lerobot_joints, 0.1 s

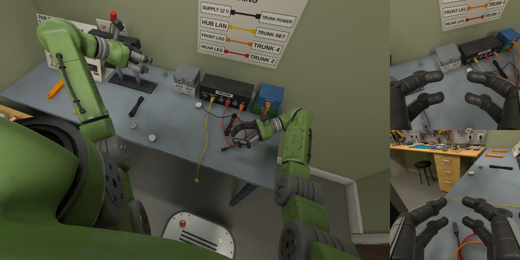R joints 2 24 22 46 139 -162 62, 493 -8 874, -43 83 -36, 89 46 0, 23, tips 18 -19 146, 18 19 146, -18 19 147, -18 -19 147. L joints 43 -13 97 47 89 -125 89, 544 390 1105, 71 -30 -64, -39 -92 0, 32, tips 18 24 130, 18 -24 131, -18 -24 131, -18 23 131. Torso joints 657. Base. Camera 99 26 1490, 50 19 -84, 35 -94 0
{"right_j1.pos": 2.1, "right_j2.pos": 23.7, "right_j3.pos": 21.5, "right_j4.pos": 45.9, "right_j5.pos": 138.9, "right_j6.pos": -162.0, "right_j7.pos": 61.9, "right_grip.pos": 18, "right_thumb_x.pos": 18.2, "right_thumb_y.pos": -19.4, "right_thumb_z.pos": 146.5, "right_index_x.pos": 18.4, "right_index_y.pos": 19.2, "right_index_z.pos": 146.4, "right_middle_x.pos": -18.4, "right_middle_y.pos": 19.4, "right_middle_z.pos": 146.6, "right_ring_x.pos": -18.4, "right_ring_y.pos": -19.4, "right_ring_z.pos": 146.5, "left_j1.pos": 43.1, "left_j2.pos": -12.8, "left_j3.pos": 96.5, "left_j4.pos": 46.9, "left_j5.pos": 89.3, "left_j6.pos": -124.8, "left_j7.pos": 89.0, "left_grip.pos": 25, "left_thumb_x.pos": 18.4, "left_thumb_y.pos": 23.7, "left_thumb_z.pos": 130.4, "left_index_x.pos": 18.4, "left_index_y.pos": -23.9, "left_index_z.pos": 130.5, "left_middle_x.pos": -18.4, "left_middle_y.pos": -23.7, "left_middle_z.pos": 130.6, "left_ring_x.pos": -18.4, "left_ring_y.pos": 23.3, "left_ring_z.pos": 130.5, "t1.pos": 657.0, "forward.pos": 0.0, "left.pos": 0.0, "turn_left.pos": 0.0}

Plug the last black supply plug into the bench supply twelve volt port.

{"right_j1.pos": 1.4, "right_j2.pos": 26.0, "right_j3.pos": 15.4, "right_j4.pos": 47.0, "right_j5.pos": 132.4, "right_j6.pos": -156.1, "right_j7.pos": 54.2, "right_grip.pos": 19, "right_thumb_x.pos": 18.2, "right_thumb_y.pos": -20.3, "right_thumb_z.pos": 146.4, "right_index_x.pos": 18.4, "right_index_y.pos": 19.3, "right_index_z.pos": 146.4, "right_middle_x.pos": -18.4, "right_middle_y.pos": 19.4, "right_middle_z.pos": 146.6, "right_ring_x.pos": -18.4, "right_ring_y.pos": -20.4, "right_ring_z.pos": 146.5, "left_j1.pos": 43.1, "left_j2.pos": -12.8, "left_j3.pos": 96.5, "left_j4.pos": 46.8, "left_j5.pos": 89.3, "left_j6.pos": -124.8, "left_j7.pos": 89.0, "left_grip.pos": 25, "left_thumb_x.pos": 18.4, "left_thumb_y.pos": 23.7, "left_thumb_z.pos": 130.4, "left_index_x.pos": 18.4, "left_index_y.pos": -23.9, "left_index_z.pos": 130.6, "left_middle_x.pos": -18.4, "left_middle_y.pos": -24.0, "left_middle_z.pos": 130.3, "left_ring_x.pos": -18.4, "left_ring_y.pos": 23.1, "left_ring_z.pos": 130.6, "t1.pos": 656.9, "forward.pos": 0.0, "left.pos": 0.0, "turn_left.pos": 0.0}
